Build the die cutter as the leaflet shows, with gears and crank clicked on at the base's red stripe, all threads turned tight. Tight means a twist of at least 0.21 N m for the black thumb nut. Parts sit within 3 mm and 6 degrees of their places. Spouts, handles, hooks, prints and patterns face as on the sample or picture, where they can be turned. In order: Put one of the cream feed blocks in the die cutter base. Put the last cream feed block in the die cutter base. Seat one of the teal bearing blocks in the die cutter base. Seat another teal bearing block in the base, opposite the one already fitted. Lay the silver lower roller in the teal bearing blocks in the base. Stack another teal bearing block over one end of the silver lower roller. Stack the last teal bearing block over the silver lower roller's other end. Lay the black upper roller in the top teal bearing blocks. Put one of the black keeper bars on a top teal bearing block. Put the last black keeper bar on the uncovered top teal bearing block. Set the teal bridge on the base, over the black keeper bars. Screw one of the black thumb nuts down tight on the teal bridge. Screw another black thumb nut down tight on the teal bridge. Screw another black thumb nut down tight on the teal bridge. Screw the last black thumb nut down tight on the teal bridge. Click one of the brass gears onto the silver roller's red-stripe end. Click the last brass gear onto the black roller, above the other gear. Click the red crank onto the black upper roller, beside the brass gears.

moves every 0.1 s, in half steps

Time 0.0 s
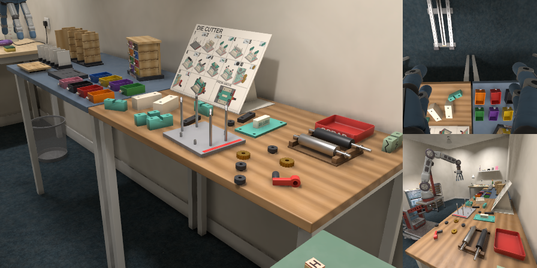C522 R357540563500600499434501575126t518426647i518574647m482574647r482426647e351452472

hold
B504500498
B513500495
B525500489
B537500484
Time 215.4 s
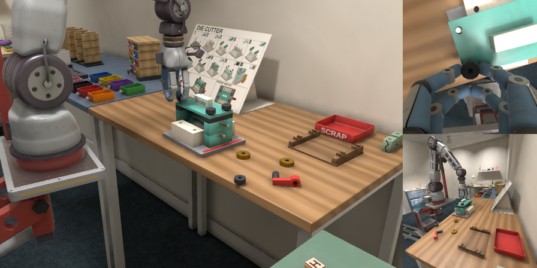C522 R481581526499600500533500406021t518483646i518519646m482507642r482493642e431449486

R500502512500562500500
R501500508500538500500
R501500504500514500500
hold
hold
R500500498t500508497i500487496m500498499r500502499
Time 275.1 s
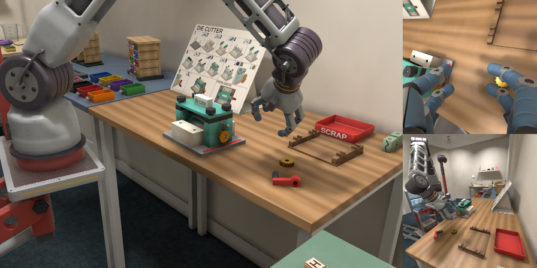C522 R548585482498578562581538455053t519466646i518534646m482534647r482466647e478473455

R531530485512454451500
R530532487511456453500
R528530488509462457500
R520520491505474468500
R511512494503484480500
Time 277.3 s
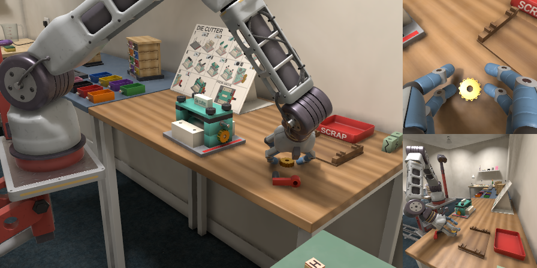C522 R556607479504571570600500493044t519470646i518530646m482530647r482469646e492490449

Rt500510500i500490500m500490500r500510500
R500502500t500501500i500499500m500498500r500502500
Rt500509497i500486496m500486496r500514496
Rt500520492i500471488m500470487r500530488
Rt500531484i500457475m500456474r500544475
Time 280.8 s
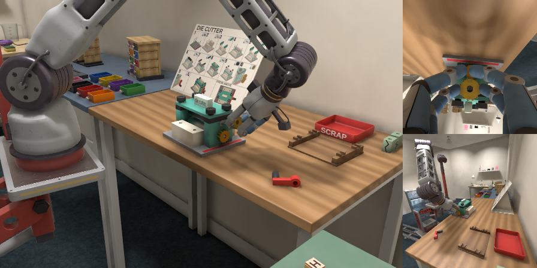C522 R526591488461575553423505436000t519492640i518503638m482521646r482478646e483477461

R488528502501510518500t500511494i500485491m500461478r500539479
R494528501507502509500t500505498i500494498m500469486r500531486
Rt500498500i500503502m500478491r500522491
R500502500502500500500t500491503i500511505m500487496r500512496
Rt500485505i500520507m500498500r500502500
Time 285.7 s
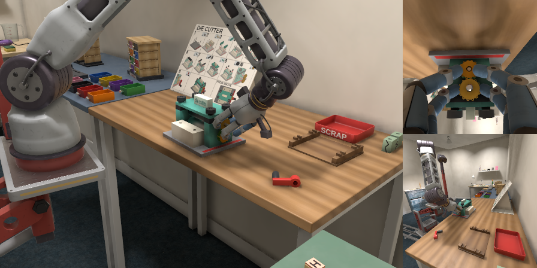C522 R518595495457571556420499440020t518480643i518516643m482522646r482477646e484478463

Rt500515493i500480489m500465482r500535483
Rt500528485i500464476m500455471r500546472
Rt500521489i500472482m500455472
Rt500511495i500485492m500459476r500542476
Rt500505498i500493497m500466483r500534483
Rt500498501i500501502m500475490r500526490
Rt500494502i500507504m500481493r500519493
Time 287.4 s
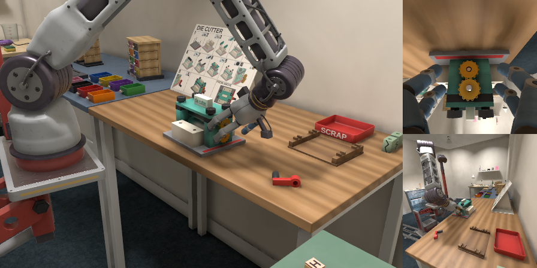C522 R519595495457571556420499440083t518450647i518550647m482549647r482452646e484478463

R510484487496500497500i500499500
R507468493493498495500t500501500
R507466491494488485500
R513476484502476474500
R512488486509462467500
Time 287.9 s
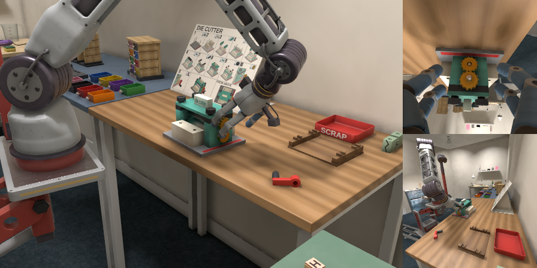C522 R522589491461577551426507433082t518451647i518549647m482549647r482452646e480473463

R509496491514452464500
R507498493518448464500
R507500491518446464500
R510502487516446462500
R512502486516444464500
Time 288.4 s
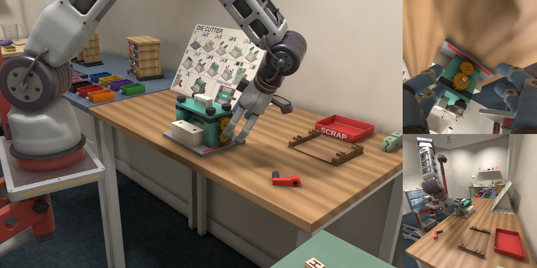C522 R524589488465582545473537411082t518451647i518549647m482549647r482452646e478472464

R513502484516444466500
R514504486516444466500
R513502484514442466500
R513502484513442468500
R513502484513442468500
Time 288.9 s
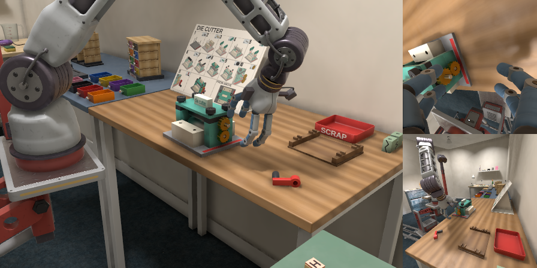C522 R528590484469587539534549419082t518451647i518549647m482549647r482452646e477471463

R515504484513440468500
R514502486513440470500
R514504486511440471500
R513504484511440471500
R513502484511440471500
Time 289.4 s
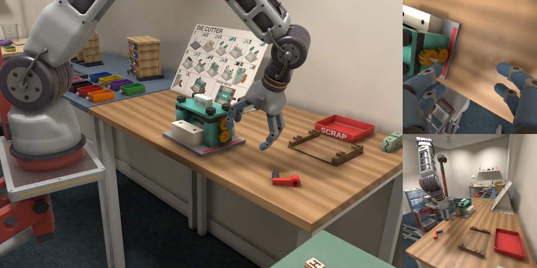C522 R532591480473590534582539459082t518451647i518549647m482549647r482452646e477471463

R513502484508438473500
R512502486508438475500
R512504486508438475500
R513504484508436475500
R515502484506436477500
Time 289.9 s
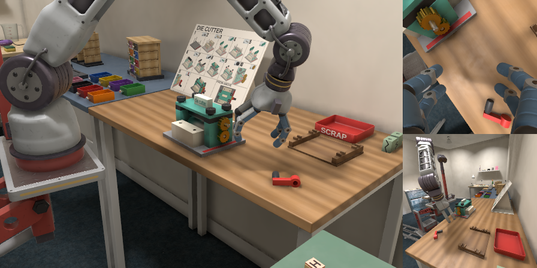C522 R535592475478594527597518516082t518451647i518549647m482549647r482452646e477471463

R515502484506436477500
R514504486505436479500
R513504484505436479500
R513502484505436481500
R513502484503436480500
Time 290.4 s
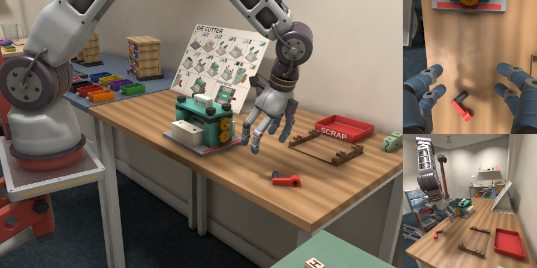C522 R539592470483596521572498569082t518451647i518549647m482549647r482451646e477471462

R514504486503434482500
R512502486501434482500
R514504486501434482500
R512502486501434484500
R513504484500434486500
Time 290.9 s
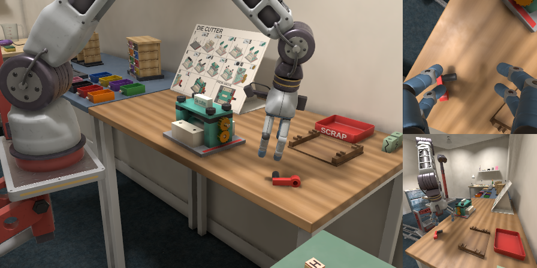C522 R543593466488598514517488598082t518451647i518549647m482549647r482451646e477471463

R513502484500434486500
R515504484498434488500
R513502484498436488500
R509502491499456492500
R503500496498482498500
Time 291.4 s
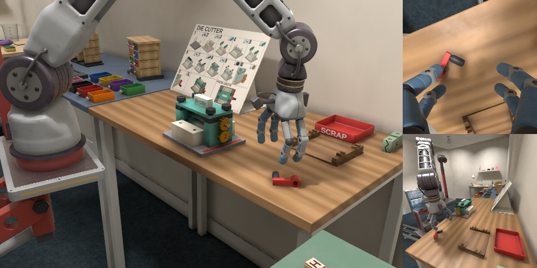C522 R546594462493599509462489592082t518451647i518549647m482549647r482451646e478472462

hold
R500500500500500500500
hold
R500500500500498498500
R505500495499478496500
R510502487497452493500
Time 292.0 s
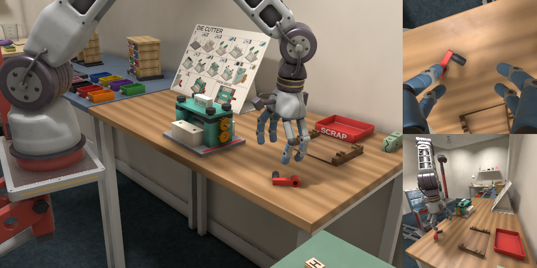C522 R547594462493600507454490588082t518451647i518549647m482549647r482452646e478472462

R515504484497436491500
R515502484495432491500
R512502486495436493500
R510504487495442493500
R510504489495454495500
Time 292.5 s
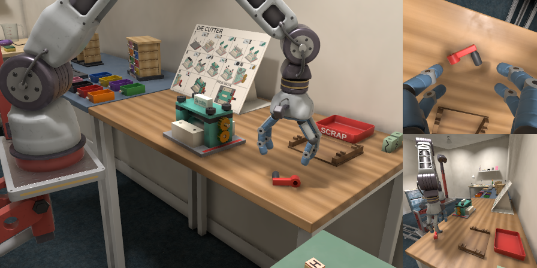C522 R551595458498600502412497548082t518451647i518549647m482549647r482452646e478472462

R507502493496466497500
R505500497498480498500
hold
hold
hold
R498510500500498500500t500502500i500497500m500498500r500503500
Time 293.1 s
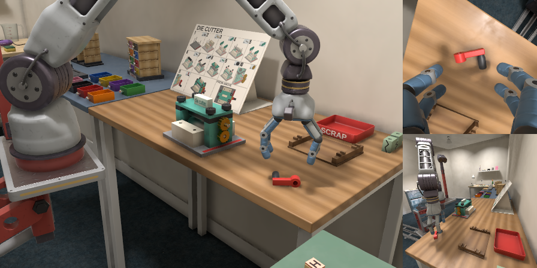C522 R552595457500600500405500533082t518451647i518549647m482549647r482452646e478472462

R498524498t500503500i500495500m500496500r500506500
R498538498500496500500t500513500i500481499m500482499r500519499
R498546498500494500500t500501500i500499500m500499500r500501500
R498544500t500498500i500503500m500502500
R498538500500498500500t500495500m500507500
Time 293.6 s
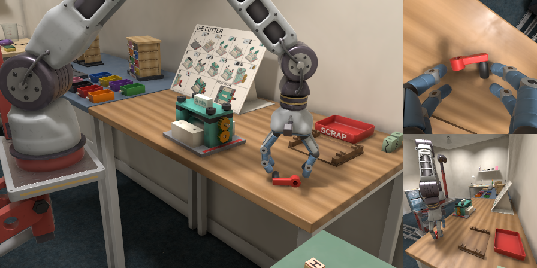C522 R551605456499600500404500529070t518456647i518542647m482542647r482459646e483477462

R498526500
R500518500
R500510500
hold
hold
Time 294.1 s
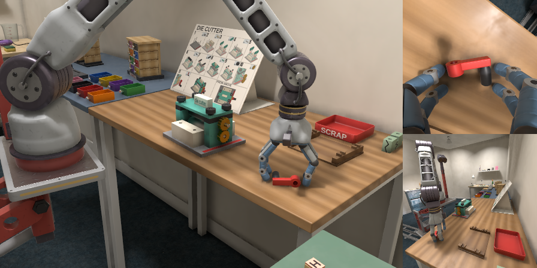C522 R551609456499600500404500529074t518455647i518545646m482545647r482455646e485479461

hold
Rt500504500i500496500m500497500r500504500
Rt500507500i500493500m500493500r500507500
Rt500510500i500490500m500490500r500506500
Rt500505500i500495500m500495500r500505500
Rt500499500i500500501m500495500r500505500
Rt500506499i500491499m500491499r500508499
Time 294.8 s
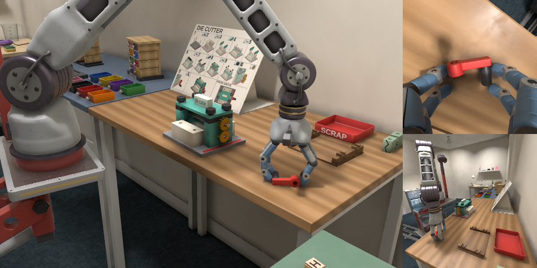C522 R551609456499600500404500529063t518461647i518540647m482537647r482463646e485479461

Rt500521495i500470492m500471492r500528493
Rt500535489i500453482m500456482r500543483
R500492500i500454482m500465484r500536485
R500476500t500530492i500458486m500486495r500515495
R495460505t500522495i500467491m500502503r500498503
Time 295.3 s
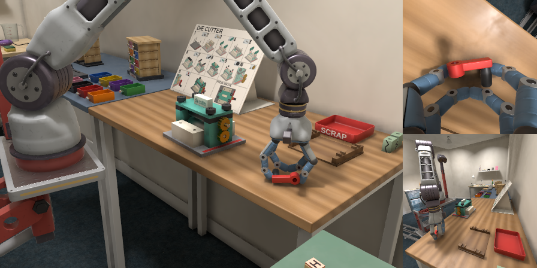C522 R551607456500600500404500529056t518466646i518537646m482505637r482494638e484477462

R490448513t500515498i500476496m500510506r500490506
R487450520500508502500t500512498i500480497m500513505r500487505
R486464522498520502500t500510499i500484498m500514504r500486504
R487478520497536504500t500508499i500486498m500511503r500489502
R489486519497552504500t500506500i500488499m500509502r500491502
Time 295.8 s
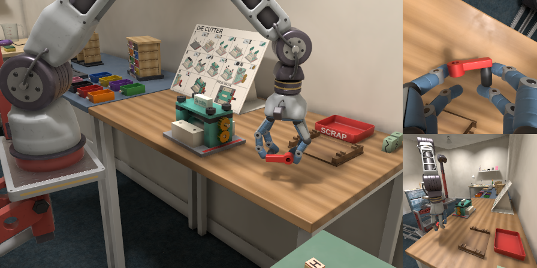C522 R548596461498600498410499543058t518465647i518539647m482520644r482479644e477471465

R489490519495562503500i500489499m500507502r500493502
R486492522493566503500t500506499i500491499m500505501r500494501
R484494526493566503500t500505499m500504501
R481494529493566503500i500492499r500497500
R479494531493566503500m500503500
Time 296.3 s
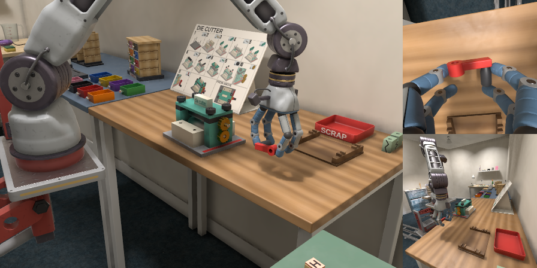C522 R544594467494600495450501586059t518464647i518539647m482528646r482471646e475470469

R479494533491564503500r500498500
R481496533492564501500i500491499m500501500r500500501
R478496535492566501500t500508499i500488499m500497500r500503500
R479494533490566500500t500509499i500486498m500494499r500506499
R479494533490564500500m500495499r500505499
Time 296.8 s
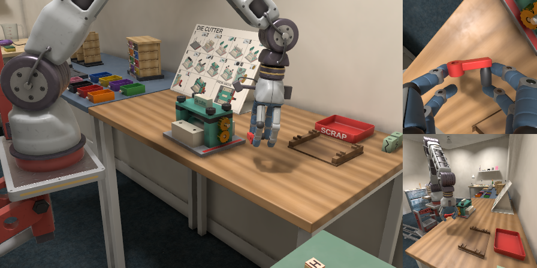C522 R538593476489599491508509599059t518464647i518539647m482527646r482472646e473468474

R479496533490564500500t500508499i500488499m500499500r500501500
R479496533488566498500t500506499i500490499m500502500r500498500
R479494533486566498500i500491499m500503501r500497501
R479494533486564498500t500505500i500491499m500503501r500496501
R481496529488562498500i500492499
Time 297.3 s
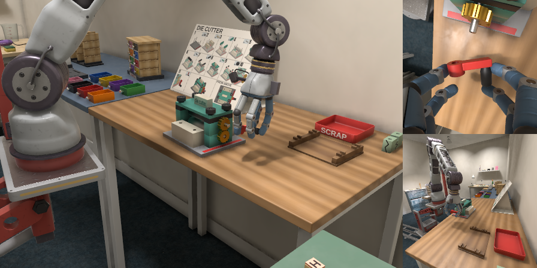C522 R532591485484598488563520575059t518464647i518539647m482527646r482471646e471467479

R484496524488560498500m500502500
R489504519490548498500t500505499m500502500r500498500
R491514517494524499500i500493499
R492516511498508500500
hold
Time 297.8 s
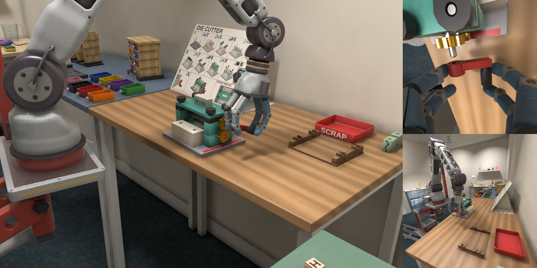C522 R528593490481597486584523548059t518464647i518539647m482529646r482469647e472468482

R500504500i500490499m500499500r500502500
Rt500506499m500498499r500503499
R500500500i500489498
R500498502502498500500i500490499
R498500502504498501500i500491499r500499500
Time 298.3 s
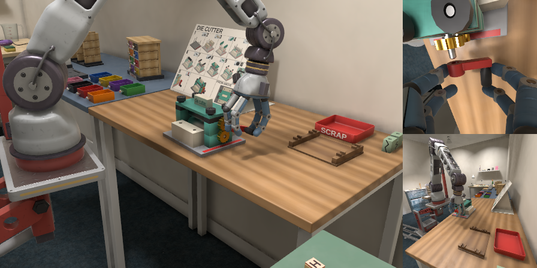C522 R528593490481597487584523549059t518464647i518539647m482528646r482471646e472468482

R497500504506498501500t500505499m500501500
R495500505506496501500
R495500503
R498500502t500507499i500489499m500498500r500502500
Rt500508499i500487498m500497500r500503500
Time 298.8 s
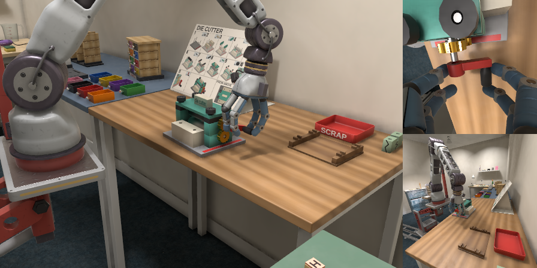C522 R527593491481598490583522551059t518464647i518539647m482528645r482471646e471467482

Rm500496500r500504499
Ri500488498m500498500r500502499
R500500502t500506499i500490499m500501500r500499500
R497500504t500506500i500491499m500503501r500497501
R495500505t500505500i500492499r500496501
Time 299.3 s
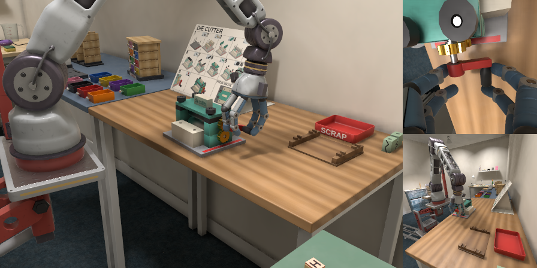C522 R527593491481598490583522551059t518464647i518539647m482527646r482472646e471467482

R495500507m500503501
R494500509i500493499r500498500
R493500509m500502500r500498500
R493500509
R495500507
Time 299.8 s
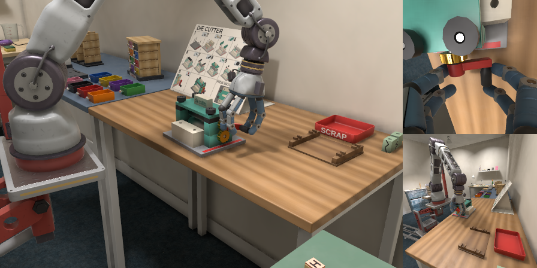C522 R525594494481598490583522551059t518464647i518539647m482529646r482469646e470467483

R495500507i500491499m500499499r500501500
R495500507t500506499i500490499m500498499r500503500
R493500509t500507499i500489499m500497500
R493500509m500498500
Ri500490499m500499500
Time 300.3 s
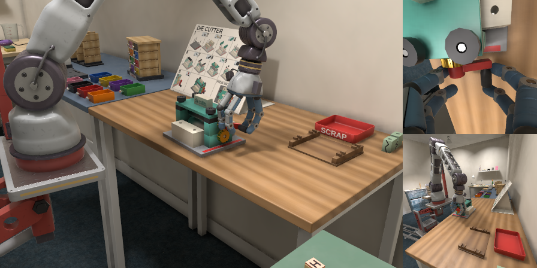C522 R524593495481598490583522551058t518464647i518538647m482528646r482471646e470466484

R500500500t501505499i500492499m500501500r500499500
hold
hold
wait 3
R503500496r500499500
R507500493
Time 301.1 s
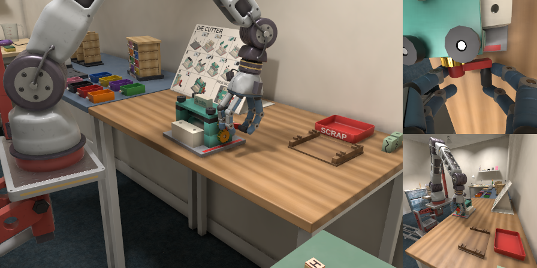C522 R525594494481598490583522552058t519464647i518538647m482529646r482470646e470467484

Ri500493499
R503498496i500492499
Rt500507499i500491499m500499500r500501500
Ri500490499m500498500r500502500
R502500498t500505500i500492500
Rt500502500i500497500m500500499r500499500
R502498500t500499500i500501500m500501500
Rm500502500r500498500
Rt500499500i500501500m500503501r500498500
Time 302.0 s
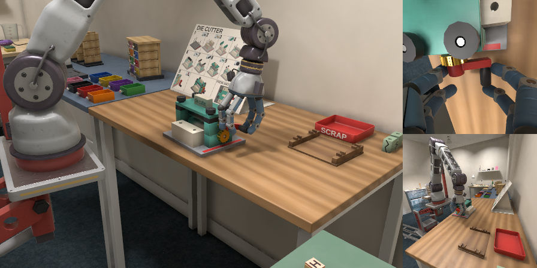C522 R525593494481598490583522552062t519462647i518539647m482529646r482470646e470467483

R500500498i500501500m500503500r500498500
Rt500497500i500503500m500504500r500496500
Rt500493499i500508499m500509500r500491500
R502500498502500498500t500491499i500510499m500514500r500486500
R503498494507498495500t500495500i500507500
R502498490512494490500i500502500m500508500r500493500
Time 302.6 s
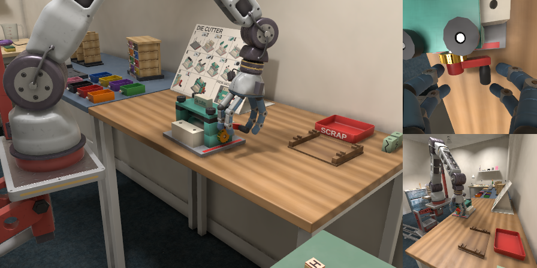C522 R526593493482598492583519552079t519453646i518549646m482542646r482457646e469466482

R500496488519490483500i500499500
R499498484524488479500i500497500
R493508481520492489500
R487522480516496501500
R483534481515498508500
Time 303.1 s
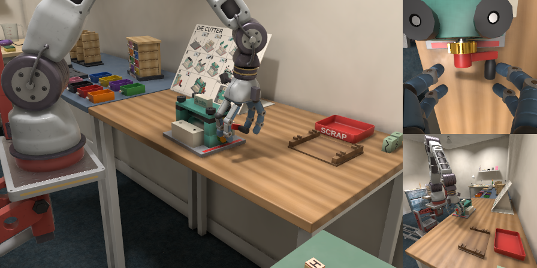C522 R525595490493599508580501560078t519453647i518547647m482545646r482455646e465463476

R480540483513500510500
R478538482511500510500
R475530480511500508500
R478520482509500506500
R486512488506500503500
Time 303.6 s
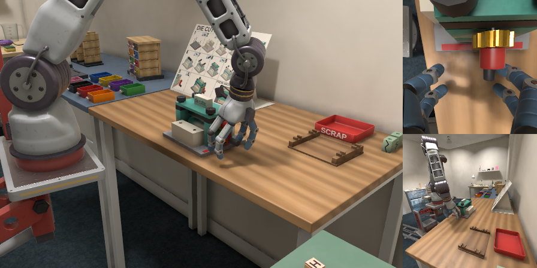C522 R518604485485597519580500560077t519453647i518547647m482545646r482455646e471466471

R493506495502500502500
hold
hold
hold
R506500503
R511500506
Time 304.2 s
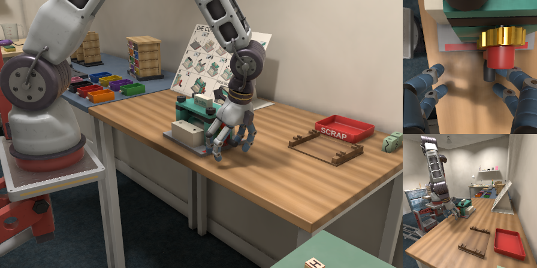C522 R518604485484597520580501560077t519453647i518547647m482545646r482455646e472467470

R513500508
R511500508
hold
R502498502
hold
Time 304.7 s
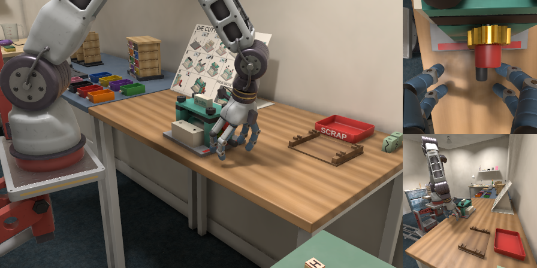C522 R520604486484597520580501560077t519453647i518546647m482545646r482455646e473467471

hold
R505490497
R507478491
R512462488496500497500
R516450488491500493500
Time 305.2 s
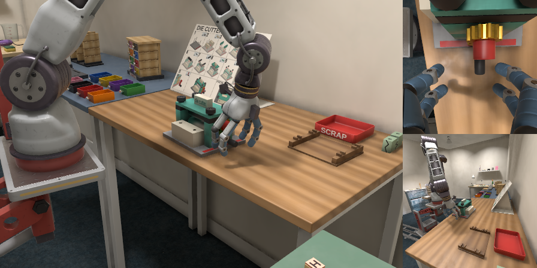C522 R522600484485597519580501560077t519453647i518546647m482545646r482455646e470466470

R520432491485500490500
R524422492482500487500
R526420490482500487500
R522428489482500487500
R517448495487500490500
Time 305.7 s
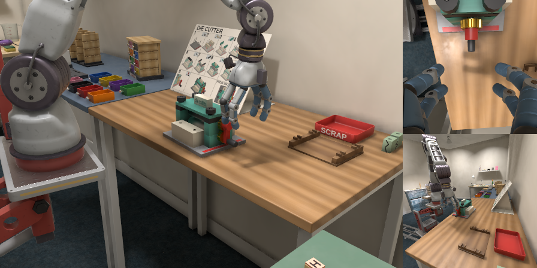C522 R528580481496600504580501560077t519453647i518546647m482545646r482455646e457457472

R511468498493500495500
R505486497496500497500
hold
R500500500
hold
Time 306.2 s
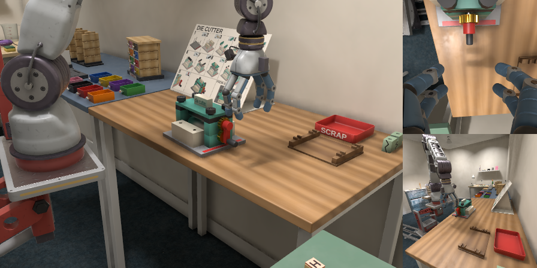C522 R530576481499600500580500560077t519453647i518546647m482545646r482455646e454456473

hold
hold
hold
hold
hold
